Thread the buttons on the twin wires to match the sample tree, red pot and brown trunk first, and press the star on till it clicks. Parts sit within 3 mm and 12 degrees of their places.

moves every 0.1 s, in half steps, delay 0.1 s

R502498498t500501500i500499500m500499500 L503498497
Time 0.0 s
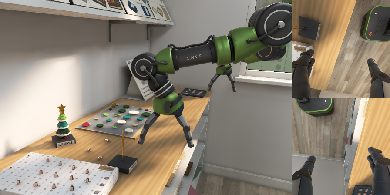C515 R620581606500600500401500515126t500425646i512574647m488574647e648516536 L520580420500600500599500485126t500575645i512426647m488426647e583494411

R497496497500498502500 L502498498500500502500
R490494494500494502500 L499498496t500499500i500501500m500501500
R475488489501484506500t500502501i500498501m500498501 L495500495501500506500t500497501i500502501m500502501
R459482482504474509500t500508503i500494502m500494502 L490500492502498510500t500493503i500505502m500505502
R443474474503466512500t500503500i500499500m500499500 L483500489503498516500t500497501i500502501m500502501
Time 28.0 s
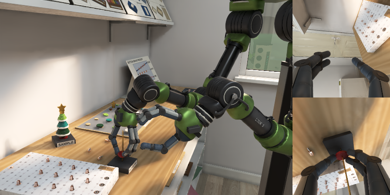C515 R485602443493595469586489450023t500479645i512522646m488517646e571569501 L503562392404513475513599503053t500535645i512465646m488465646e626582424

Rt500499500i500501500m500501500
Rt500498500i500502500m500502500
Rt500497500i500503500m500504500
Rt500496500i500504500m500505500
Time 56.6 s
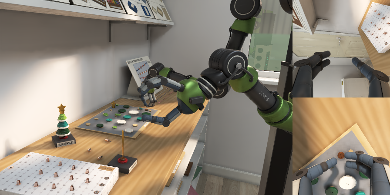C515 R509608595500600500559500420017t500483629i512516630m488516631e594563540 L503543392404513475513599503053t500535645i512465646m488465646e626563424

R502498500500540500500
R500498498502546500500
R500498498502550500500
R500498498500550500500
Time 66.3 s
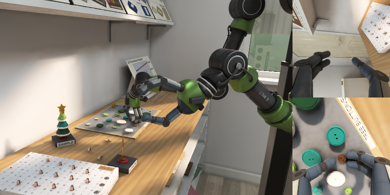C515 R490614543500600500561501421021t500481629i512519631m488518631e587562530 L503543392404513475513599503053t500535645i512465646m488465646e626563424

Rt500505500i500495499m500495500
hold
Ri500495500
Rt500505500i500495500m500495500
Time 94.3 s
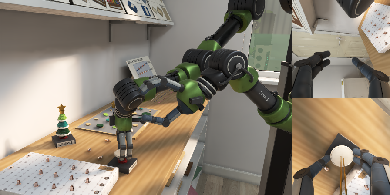C515 R485602443500600500531500405055t500464645i512536646m488536646e554527481 L503543392404513475513599503053t500535645i512465646m488465646e626563424

hold
Rt500497500i500502500m500501500
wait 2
R502486504
R502470504
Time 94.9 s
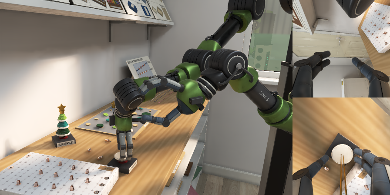C515 R485602443500600500531500405062t500460645i512539647m488539646e554527481 L503543392404513475513599503053t500535645i512465646m488465646e626563424

R502442504
R502418502
R502396502
R504388502500498502500
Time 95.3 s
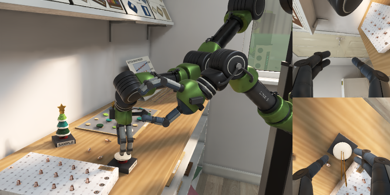C515 R485595443500600500531500405062t500460645i512539647m488539646e556530483 L503543392404513475513599503053t500535645i512465646m488465646e626563424

R505404510497498508500
R507424515493498517500
R510442523490500521500
R511452533490498523500
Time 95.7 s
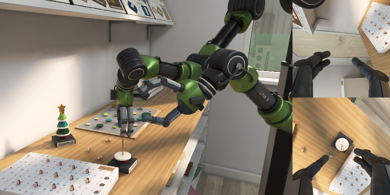C515 R485579443496600498532499405062t500460645i512539647m488539646e558533484 L503543392404513475513599503053t500535645i512465646m488465646e626563424

R515470565495496518500
R520490599503494510500
R524510625506492500500
R525522637509492489500
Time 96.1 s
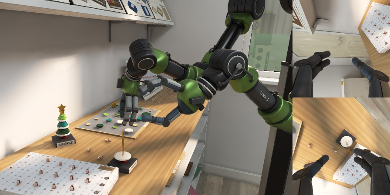C515 R487573452485599494533499406062t500460645i512539647m488539646e564542492 L503543392404513475513599503053t500535645i512465646m488465646e626563424

R523530641511490481500
R523534641510490475500t500501500i500499500m500499500
R523536641506490479500
R525538640505490486500
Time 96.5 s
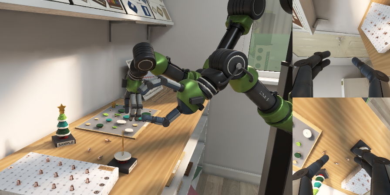C515 R490578474494600499538501408062t500460645i512539647m488539646e569550503 L503543392404513475513599503053t500535645i512465646m488465646e626563424

R527538640502492494500
R527538640502492498500t500501500
R527538640502490500500
R527536640502490500500
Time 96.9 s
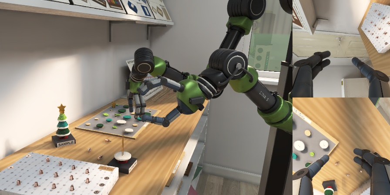C515 R494584496500600500543500410061t500461645i512539647m488538646e576556515 L503543392404513475513599503053t500535645i512465646m488465646e626563424

R527536640500490500500
R527536638500490502500
R527538640500490502500i500499500m500499500
R527538638502490502500
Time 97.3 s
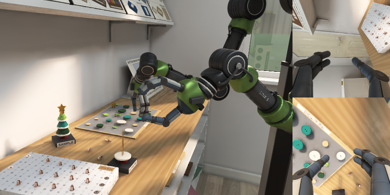C515 R498590519500600499548499412060t500461645i512538647m488538646e586561524 L503543392404513475513599503053t500535645i512465646m488465646e626563424

R527538638502492500500
R527536638502492500500
R527536638502492500500t500504500i500497500m500497500
R527536638502490502500t500501500i500499500m500500501
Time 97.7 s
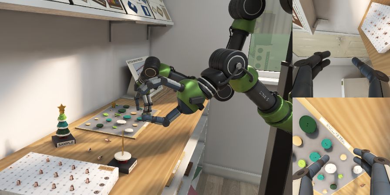C515 R502596542500600500553500415059t500462645i512538647m488538646e594563530 L503543392404513475513599503053t500535645i512465646m488465646e626563424

R524534631502490502500m500499500
R523532617502492502500
R517524591500494502500
R513516563
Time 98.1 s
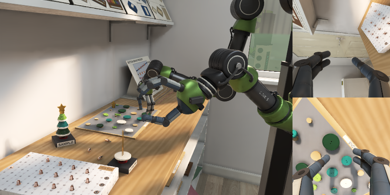C515 R505602563500600500557500418057t500463645i512537647m488536647e598564533 L503543392404513475513599503053t500535645i512465646m488465646e626563424

R509508535
hold
R502500506502500500500
hold
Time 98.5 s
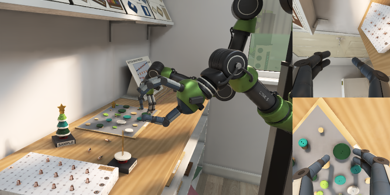C515 R507604571499600499558500419057t500463645i512537647m488536647e599564534 L503543392404513475513599503053t500535645i512465646m488465646e626563424

hold
R502498500
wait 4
R502500498
R502500496
hold
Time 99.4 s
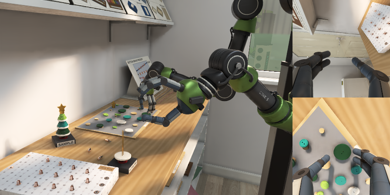C515 R507604571500600500558500419057t500463645i512537647m488536647e599564534 L503543392404513475513599503053t500535645i512465646m488465646e626563424

hold
hold
R504502498
R506508498
R506518498
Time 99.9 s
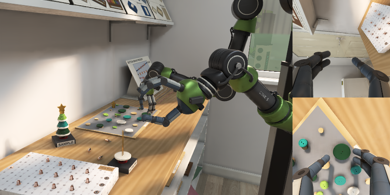C515 R507604571500600500558500419057t500463645i512537647m488536647e599564534 L503543392404513475513599503053t500535645i512465646m488465646e626563424

R504526498
R502528500
R502524500
hold
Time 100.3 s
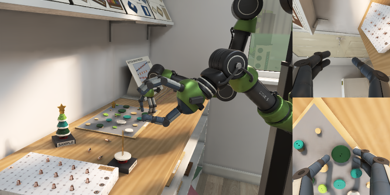C515 R507608570500600500558500419057t500463645i512537647m488536646e600564534 L503543392404513475513599503053t500535645i512465646m488465646e626563424

R502506500500500500500
hold
hold
Rt500505500i500495500m500495500
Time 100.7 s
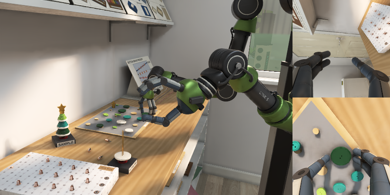C515 R507610571500600500558500419057t500463645i512537647m488536646e601564534 L503543392404513475513599503053t500535645i512465646m488465646e626563424

hold
Rt500505500i500495500m500495500
Rt500505500i500495500m500495500
Rt500501500i500495500m500499500
Rt500502500i500498500m500498500
Rt500509498i500494499m500493499
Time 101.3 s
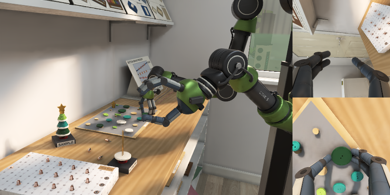C515 R507610570500600500558500419048t500467646i512531647m488532647e600564534 L503543392404513475513599503053t500535645i512465646m488465646e626563424

Rt500516496i500490498m500489498
Rt500517495i500487497m500487497
Rt500517496i500486497m500486497
Rt500516496
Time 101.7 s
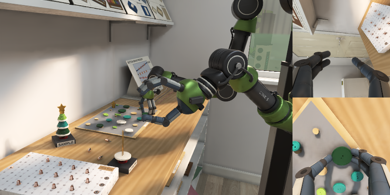C515 R507610571500600500558500419044t500470645i512531647m488531647e600564534 L503543392404513475513599503053t500535645i512465646m488465646e626563424

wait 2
R502488500
R500476496
R496462474500494500500
R490454447500486500500
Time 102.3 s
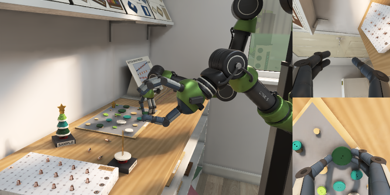C515 R507608570500600500558500419044t500470645i512531647m488531647e600564534 L503543392404513475513599503053t500535645i512465646m488465646e626563424

R485454415498478500500
R482458391498472500500
R478462375498468500500
R478464369500466500500
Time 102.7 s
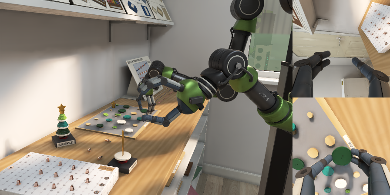C515 R505601557500600500568500426044t500470645i512531647m488531647e600564532 L503543392404513475513599503053t500535645i512465646m488465646e626563424

R476464367500466500500
R476466367500466500500
R476466367498466500500
R478466367498466500500
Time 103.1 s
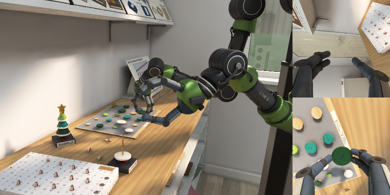C515 R500596535500600501580500441044t500470645i512531647m488531647e598564530 L503543392404513475513599503053t500535645i512465646m488465646e626563424

R478464367498466500500
R478466367498466500500
R476466367498466500500
R476466367498466500500
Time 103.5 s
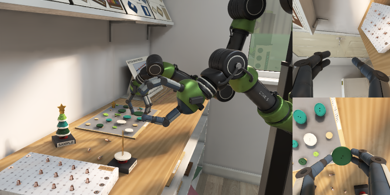C515 R497590514500600500590500457044t500470645i512531647m488531647e593563527 L503543392404513475513599503053t500535645i512465646m488465646e626563424

R476464367498466500500
R478464367498466500500
R478464367498466500500
R478464367500466500500
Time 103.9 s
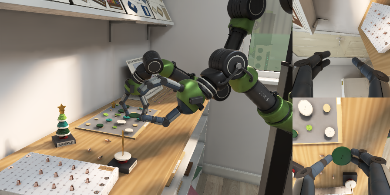C515 R492585493500600500597500475044t500470645i512531647m488531647e585560520 L503543392404513475513599503053t500535645i512465646m488465646e626563424

R478464369500466500500
R478466369498466500500
R478466369498466500500
R478466367498466500500
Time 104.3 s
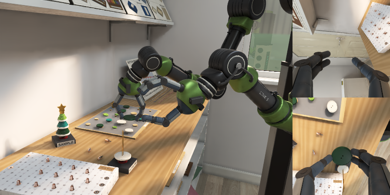C515 R488580471500600500600500494044t500470645i512531647m488531647e576556511 L503543392404513475513599503053t500535645i512465646m488465646e626563424

R476470367498466500500
R476476367498466500500
R478486377498468500500
R481494389498472502500
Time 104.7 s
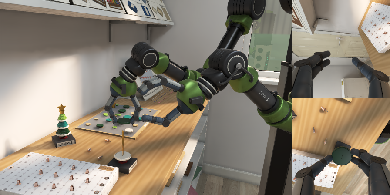C515 R484576449501600500599499513044t500470645i512531647m488531647e568549501 L503543392404513475513599503053t500535645i512465646m488465646e626563424

R488500417498478502500
R492502442498484502500
R496502470
hold
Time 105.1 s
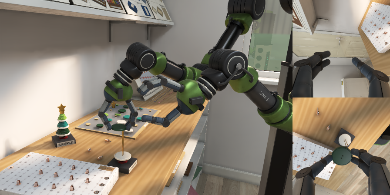C515 R482576436500600500597500525044t500470645i512531647m488531647e564543493 L503543392404513475513599503053t500535645i512465646m488465646e626563424

hold
Rt500515496i500485496m500485496
hold
hold
hold
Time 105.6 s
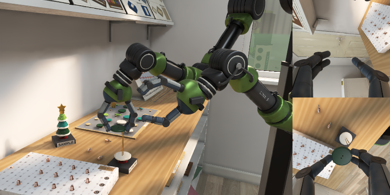C515 R481576435500600500597500526044t500470645i512531647m488530646e563542492 L503543392404513475513599503053t500535645i512465646m488465646e626563424

hold
hold
hold
hold
hold
hold
R502498504
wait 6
R502498504
R505498508
R507498510
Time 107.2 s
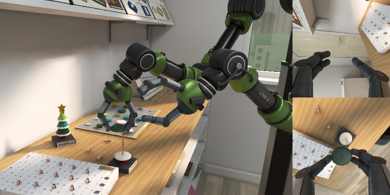C515 R481576435500600500597500526044t500470645i512531646m488530646e564542492 L503543392404513475513599503053t500535645i512465646m488465646e626563424

R507498513
R509498513
R509498515
R509498515
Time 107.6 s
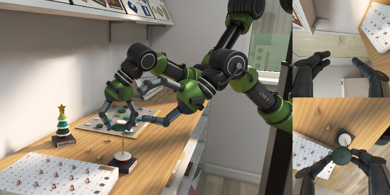C515 R482576437500600500597500526044t500470645i512531646m488530646e564543493 L503543392404513475513599503053t500535645i512465646m488465646e626563424

R509498515
R509498515500502500500
R509500515
R507498515
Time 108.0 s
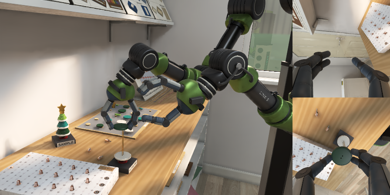C515 R484576439500600500597500525044t500470645i512531646m488530646e566545495 L503543392404513475513599503053t500535645i512465646m488465646e626563424

R507498515
R507500513
R509502513502500500500
R507504511
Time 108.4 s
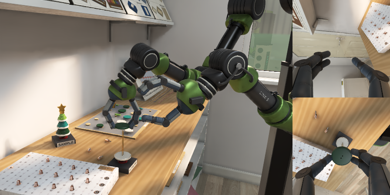C515 R484576441500600500597500525044t500470645i512531646m488530646e567546496 L503543392404513475513599503053t500535645i512465646m488465646e626563424

R507508508
R504512504
R502514504
R502514502
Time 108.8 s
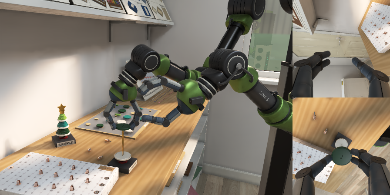C515 R485578442500600501597500525044t500470645i512531646m488530646e567547497 L503543392404513475513599503053t500535645i512465646m488465646e626563424

R502512502
R502512502
R502512502
R502512502
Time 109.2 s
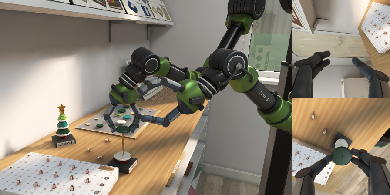C515 R485580442500600501597500525044t500470645i512531646m488530646e568547497 L503543392404513475513599503053t500535645i512465646m488465646e626563424

R502512502
hold
R502504502
hold
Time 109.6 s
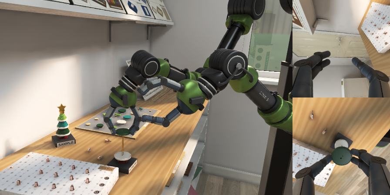C515 R485582442500600501597500525044t500470645i512531646m488530646e568548497 L503543392404513475513599503053t500535645i512465646m488465646e626563424

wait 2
R502506502
R502514502
R502530502
R502546502
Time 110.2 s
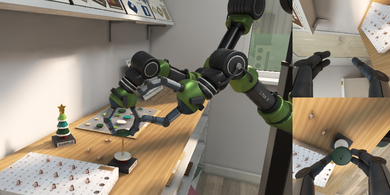C515 R485583442500600501597500525044t500470645i512531646m488530646e568548498 L503543392404513475513599503053t500535645i512465646m488465646e626563424

R502560502
R502568502
R502568502498500500500
R502564502
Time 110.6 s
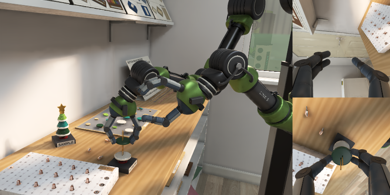C515 R485592442500600501597499525044t500470645i512531646m488530646e570549498 L503543392404513475513599503053t500535645i512465646m488465646e626563424

R502550502
R502534502
R502518502
Rt500512498i500489498m500490498
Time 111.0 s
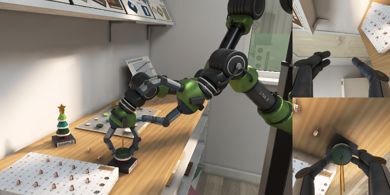C515 R485601442501600500597499525044t500469645i512531646m488530646e570549499 L503543392404513475513599503053t500535645i512465646m488465646e626563424

R502502502t500504499i500496499m500496499
Rt500499500i500501500m500501500
Rt500498500i500502500m500502500
Rt500497500i500503500m500503500
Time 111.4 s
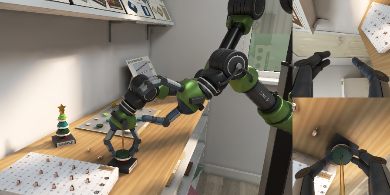C515 R485602442500600500597500525047t500467645i512532646m488531646e570549499 L503543392404513475513599503053t500535645i512465646m488465646e626563424

Rt500497500i500504500m500504500
hold
Rt500498500
Rt500498500
Rm500501500
